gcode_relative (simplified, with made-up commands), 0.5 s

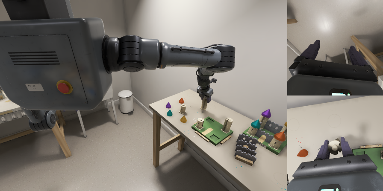R 430 -714 968, 28 -35 -89, -77 -63 0, 37. L 420 348 876, 0 0 -100, 0 100 0, 94. Base. Camera -437 -318 1515, 86 6 -51, 5 -100 -3

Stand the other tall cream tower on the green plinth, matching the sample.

T1 G91 G1 X-95.7 Y-5.7 Z3.8 A0.1 B0.1 C-19.5 S27.4
